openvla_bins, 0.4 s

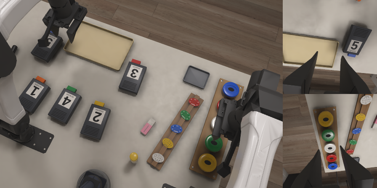R 227 131 709, -1 28 96, -95 -30 8, 48. L -263 -193 870, -2 31 95, -91 -41 11, 56. Camera 881, 0 -34 -94

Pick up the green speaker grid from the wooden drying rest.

137 118 125 172 129 113 165 182 159 114 144 145 137 190
